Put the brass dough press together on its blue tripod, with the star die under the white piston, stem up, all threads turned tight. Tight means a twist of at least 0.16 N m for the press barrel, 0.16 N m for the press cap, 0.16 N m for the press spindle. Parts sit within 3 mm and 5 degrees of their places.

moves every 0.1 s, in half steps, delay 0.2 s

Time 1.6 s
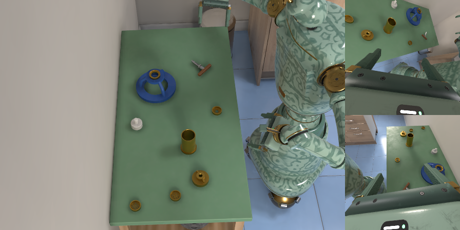C553 R535846630490559420402478496110e568866715 L567845490453567558545462581110e650853462

hold
R502494501e507484507 L502494501
R504480501e520454520 L503478502e506474502
R506462502e528428526 L504462501e511456502
R505450503499500502500e528416523 L504448501499500502500e507446504
R502444501e520418518 L503444499e502446504
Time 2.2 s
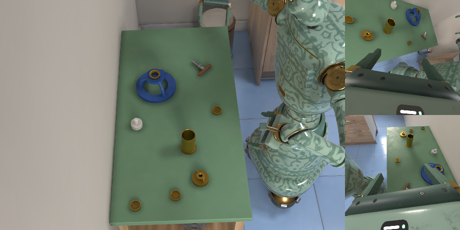C553 R535841630490559420403478496110e572857718 L567840490453567558546462581110e650847462

R498454499e511436509 L500454500e501456503
R498466499e507456504 L498468499e502466504
R500470500e508462503 L500472500e502468504
R500466500500500500500e508458503 L500468500e502464504
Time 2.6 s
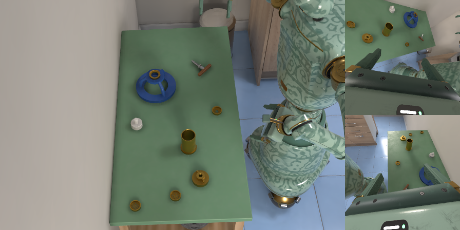C553 R535831630490558419403478496110e575843721 L567831490453567557546463581110e651837463

R500470500e509454504 L500470500e505460503
R498482499e513460506 L498482499e508466503
R498496499501500498500e510478507 L498494499501500498500
Re502494501
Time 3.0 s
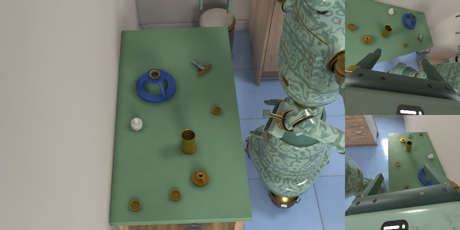C553 R535826630490559420403478496110e576835721 L567825490453567557546463581110e651831464

hold
hold
hold
L502498501 B501502500
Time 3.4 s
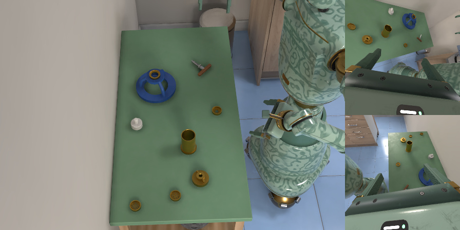C553 R535826630490559420402478496110e577833722 L566825490454567558546462581110e652829464

B504507501
B509515503
B513523504
R500498493500500500500 B517530505
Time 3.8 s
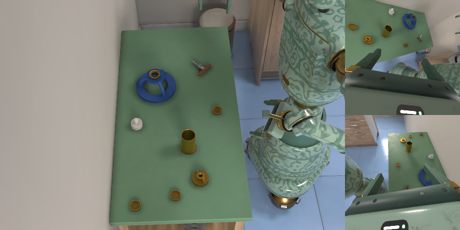C553 R535826628490559420402478496110e577833720 L567825488454567557545462581110e652829463

B521536506
B524541507
B526545507
B528548508
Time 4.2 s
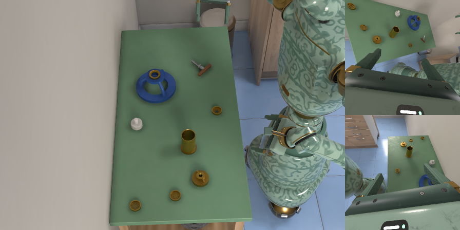C553 R531826607492559419403478494110e571833699 L565825467452567557544462582110e651829443

B529549508
B528548508
B527547508
B526545508
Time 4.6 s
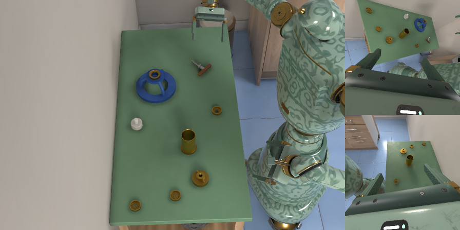C553 R526826582494559419403478492110e566833680 L564825444451567556542462582110e650829425

B524541507
B521536506
B517530505
B513523504
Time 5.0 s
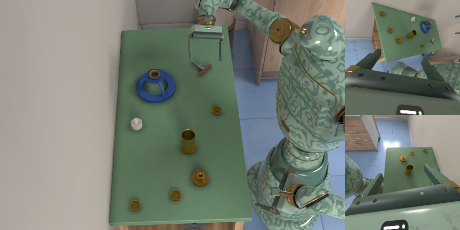C553 R523826558496559419403478489110e560833656 L564825420450567555540462583110e650829403

B509515503
B504507501
hold
hold
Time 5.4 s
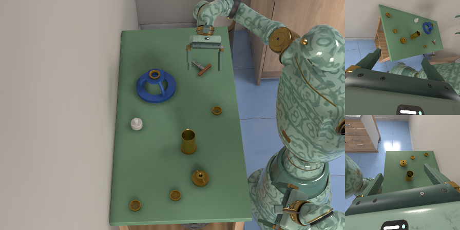C553 R521826546496559419403478488110e557833642 L564825409449567554539462584110e650829391

hold
hold
R504512501508510488500
R508528505514522476493
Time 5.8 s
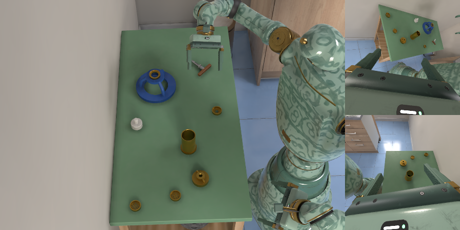C553 R522826547496559419403478489110e557833642 L564825410450567554539462584110e650829391

R513546509521536461500
R519560510527550451490
R521566512533558450500
R520568513533564450495
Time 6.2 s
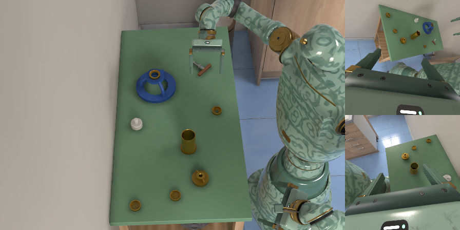C553 R524835548495571430401506513098e557831642 L564825410450567554539462584110e650829390

R519570515534570453500
R519568515534572460496
R517566514532576466500
R514566512531580470495
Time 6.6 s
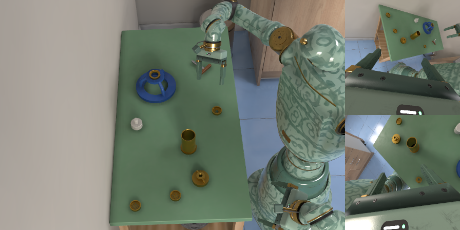C553 R528849551494586450422528557089e554833640 L564825410450567554539462584110e650829390

R509566511531580475500
R505568511530582479496
R505568511530582487500
R508566510532584492496
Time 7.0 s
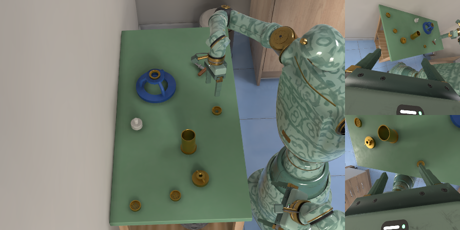C553 R531866553493598480483519597080e546838631 L564825410450567554539462584110e650829390

R513566513530584498500e472502462
R518568517528584504500e475488469
R521570523528584511500e476488467
R525572528528582516496e476492463
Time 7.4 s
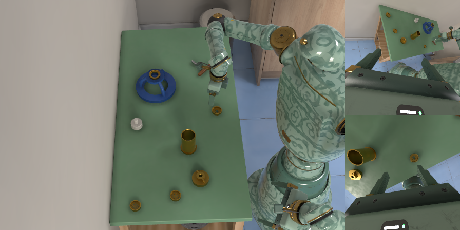C553 R533881556491599508545496589076e539839623 L564825410450567554539462584110e650829390

R523574530529582521500e475496462
R520574532528578523500e476502456
R513568528524566525500e480502458
R506556523520552525500e484502463
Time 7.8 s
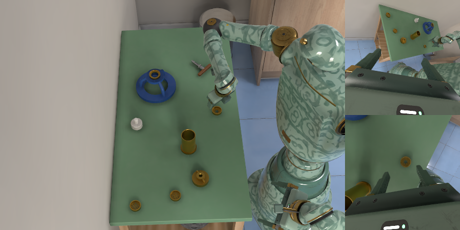C553 R538898562490593536589492546072e534839614 L564825410450567554539462584110e650829390

R502542518512532515500e491502477
R502530511506514506500e495500489
R499516504501504503500e498500496
hold
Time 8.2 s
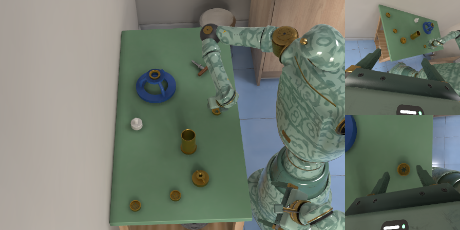C553 R539908566490587548598500520072e532839608 L564825410450567554539462584110e650829390

hold
hold
hold
R501518510500500500497e503502507
R498536518500500500489e505504511
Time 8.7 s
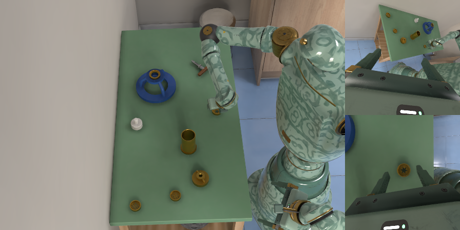C553 R538908566490587548598500520072e532839608 L564825410449567554539462584110e650829390

R498542518e502504504
R499536509e499504497
R499520502e498502496
R500506500
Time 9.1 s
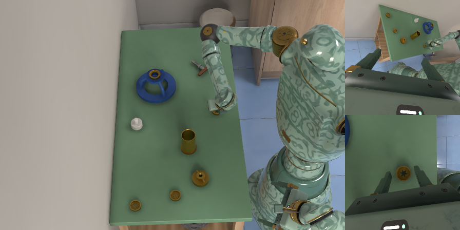C553 R538915569490587548598500520061e532840609 L564825410450567554539462584110e650829390

hold
hold
hold
R502500501498500499473
hold
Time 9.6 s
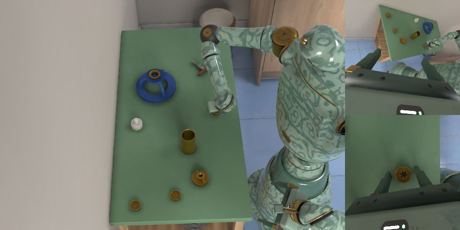C553 R538918569490587548598500520061e532840608 L564825410450567554539462584110e650829390

hold
hold
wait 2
R497478501500498500500
R491456503500492500500
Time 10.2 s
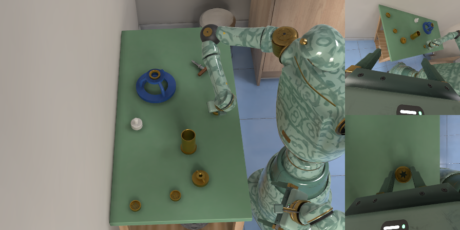C553 R538918569490588547598500520043e532840609 L564825410450567554539462584110e650829390

R467442517498482499500
R438438533495472497500
R415446545495466497500
R402456551497464498500
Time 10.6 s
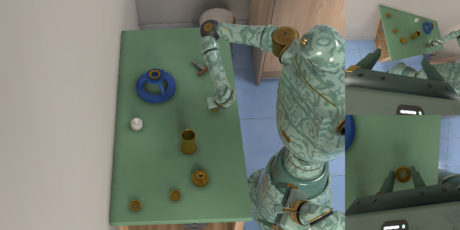C553 R533908572486588545595500530043e534831617 L564825410450567554539462584110e650829390

R398464550498464499500
R397464552499466502500
R395464553501464503500
R395464553501464503500
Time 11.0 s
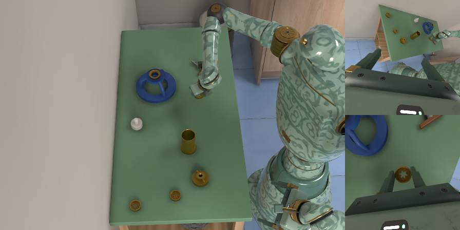C553 R514900581479590538586498551043e541826627 L564825410449567554539462584110e650829390

R397464552501464503500
R397464552501464503500
R397464552501466506500
R400468549503466507500e502492501
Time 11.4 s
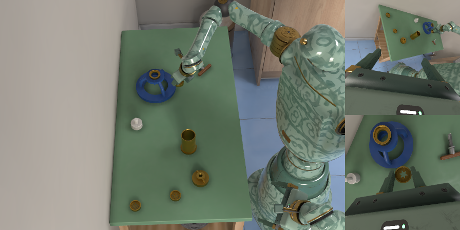C553 R492892593469590531569499572043e547823635 L564825410449567554539462584110e650829390

R418482542504470505500e498492499
R437500530504474505500
R464516515502484504500
R488522504
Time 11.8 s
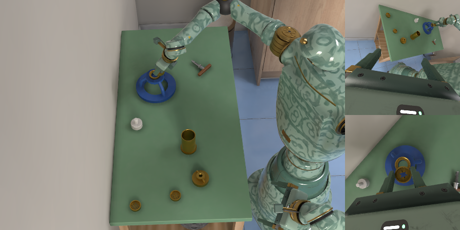C553 R471886604460589523550500587043e549822636 L564825410449567554539462584110e650829390

R500516500
hold
hold
hold
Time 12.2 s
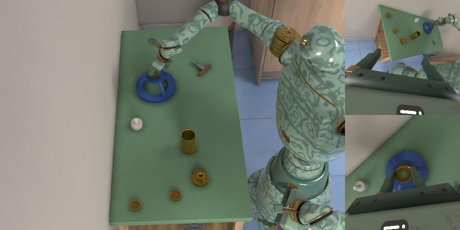C553 R467889606457588521543500590043e548823635 L564825410450567554539462584110e650830390

hold
R502502501
R502506501
R501508503499500502500
R502508504
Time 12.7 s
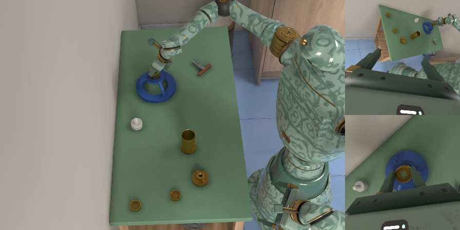C553 R467890606457588521543500590043e548824635 L564825410450567554539462584110e650830390

R502508504
R502510501
R500510500
R500508500
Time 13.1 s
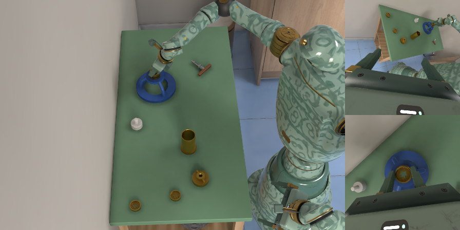C553 R467892607457588521543500590043e548824635 L564825410450567554539462584110e650830390

R500506500
hold
hold
R502500501498500499500
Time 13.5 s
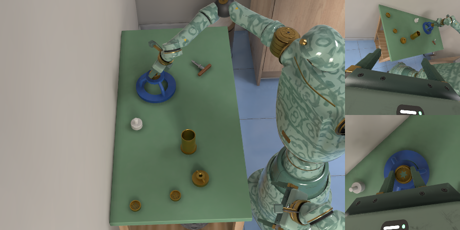C553 R467894607456588521543500590043e548825635 L564825410450567554539462584110e650830390

hold
hold
R502500501500500500515
hold
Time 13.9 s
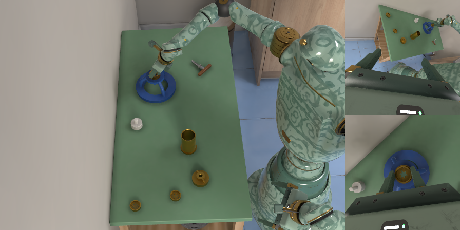C553 R467894607457588520543501590043e548825635 L564825410450567554539462584110e650830390

hold
hold
R501498498
hold
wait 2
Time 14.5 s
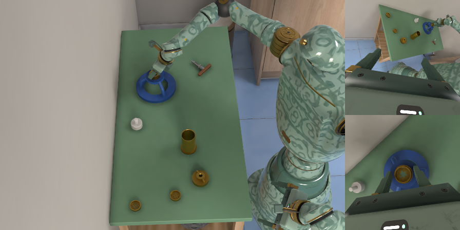C553 R467894607457588520543501590058e548825635 L564825410450567554539462584110e650830390

R500478500499498502500
R497458491499492502500
R489460455499480504500
R480474415500468507496
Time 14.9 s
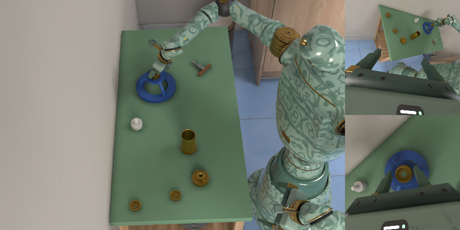C553 R467891606456588519542501591058e548824636 L563825410450567554539462584110e650830390

R473496391500464507500
R472512383499464509500
R472520383500464512500e455502441
R472522383501466513497
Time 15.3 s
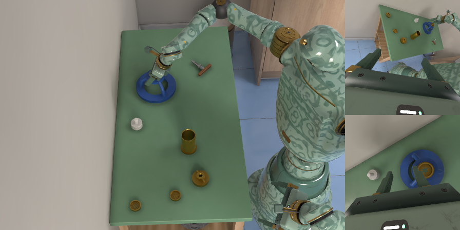C553 R461888584448585506517503599054e542824628 L564825410450567554539462584110e650830390

R473524384503468514500
R473528391503468514500
R473534413501472513500
R477538440501480510500
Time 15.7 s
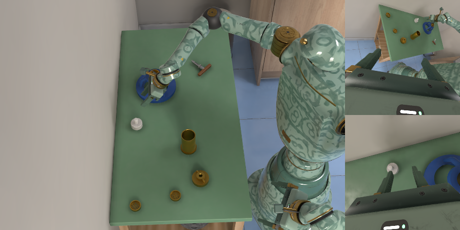C553 R455892562441581496495501600051e535825618 L564825410450567554539462584110e650829390

R484534470500488507500
R489526491
R494514501
hold
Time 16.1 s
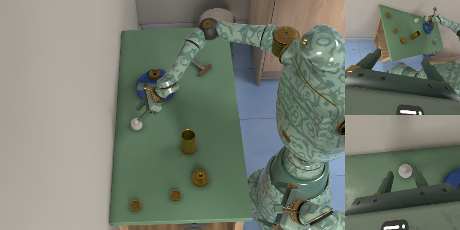C553 R451901551437577488481500598051e530831607 L564825410450567554539462584110e650829390

hold
hold
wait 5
R493510503
R486522503500500500492
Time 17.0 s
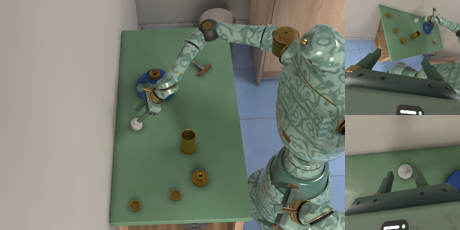C553 R450901551437577488482500598051e530832607 L564825410450567554539462584110e650829390

R484532502
R484534502500500500485
R492530502
R497522501
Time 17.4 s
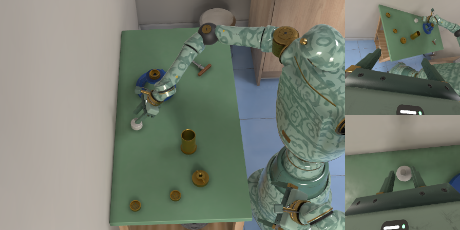C553 R447908552437577488482500598036e529836604 L564825410450567554539462584110e650829390

R502512501
hold
hold
hold
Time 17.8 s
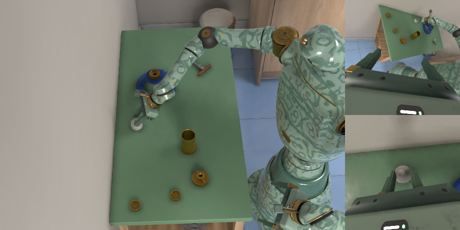C553 R447911552437577488482500598036e529838603 L564825410450567554539462584110e650829390

R499500502500500500473
hold
hold
hold
hold
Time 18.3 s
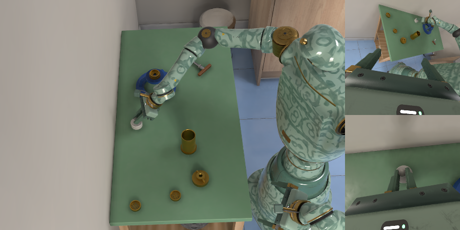C553 R446911552437577488482500598017e529838602 L564825410450567554539462584110e650829390

hold
R502478501500502500500
R502456504500504500500
R508432520499512497500e502456523
R515418539501522496500e507446533
R523418563501528496500e516450549
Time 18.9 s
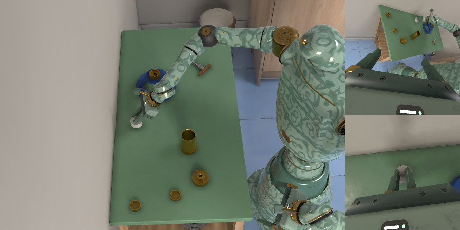C553 R447905552437577490484500599017e530833605 L563825410450567554539462584110e650829390

R530430585501530496500e524458559
R536442598501532498500
R539454605501532498500
R539462607500530500500
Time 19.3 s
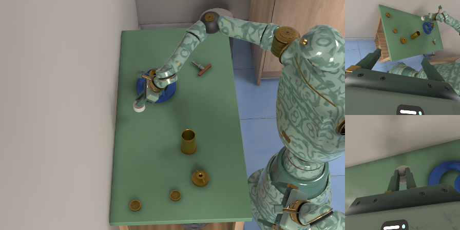C553 R451890564438579501502500600017e533825614 L564825410450567554539462584110e650829390

R538466609502530501500
R539468607503530502500
R538472602503528502500
R530488585501526503500
